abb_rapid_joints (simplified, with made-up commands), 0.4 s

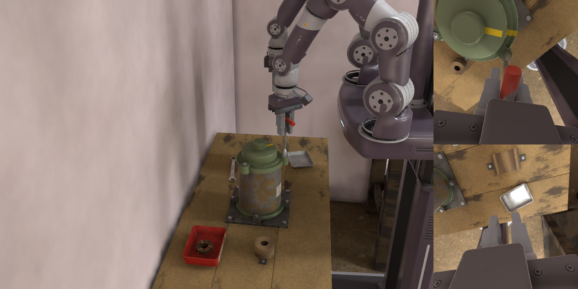R joints 14 2 31 114 0 32 -7, 347 -263 1072, 0 0 -100, -13 -99 0, 18. L joints -31 3 40 108 0 30 -26, 321 32 1046, -1 1 -100, -84 -54 0, 19. Torso joints 812. Base. Camera 355 1351 1728, 12 -87 -48, -99 -11 -5
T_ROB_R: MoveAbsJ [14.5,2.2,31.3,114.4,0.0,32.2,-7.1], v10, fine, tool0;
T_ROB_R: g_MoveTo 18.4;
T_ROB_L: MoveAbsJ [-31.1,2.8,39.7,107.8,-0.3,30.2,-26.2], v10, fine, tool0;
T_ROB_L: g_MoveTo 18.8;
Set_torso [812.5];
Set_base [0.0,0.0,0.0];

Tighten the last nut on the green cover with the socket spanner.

T_ROB_L: MoveAbsJ [-31.0,-0.4,36.7,108.6,-0.2,35.5,-26.5], v80, fine, tool0;
T_ROB_L: g_MoveTo 0.0;
Set_base [0.1,-0.1,0.0];
